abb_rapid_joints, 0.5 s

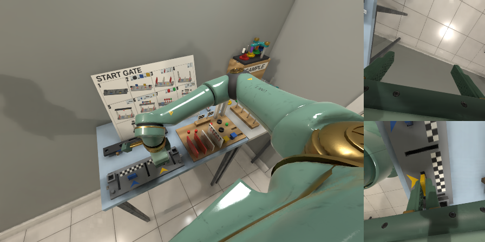R joints 85 34 -97 119 -139 100 -24, 389 -110 47, 0 -1 -100, 99 -17 0, 7. L joints 141 58 -128 105 -102 101 -172, 475 338 249, 0 0 -100, 0 100 0, 110. Torso joints 276. Base. Camera 156 -45 529, 54 -39 -74, -58 -81 0
T_ROB_R: MoveAbsJ [85.1,34.1,-97.1,119.2,-139.3,100.0,-23.9], vmax, fine, tool0;
T_ROB_R: g_MoveTo 6.8;
T_ROB_L: MoveAbsJ [141.1,58.4,-128.1,105.1,-101.9,100.5,-172.4], vmax, fine, tool0;
T_ROB_L: g_MoveTo 110.0;
Set_torso [276.2];
Set_base [0.0,0.0,0.0];

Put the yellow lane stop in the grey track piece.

T_ROB_R: MoveAbsJ [84.4,34.0,-97.4,118.9,-140.0,99.3,-23.6], vmax, fine, tool0;
T_ROB_R: g_MoveTo 0.0;
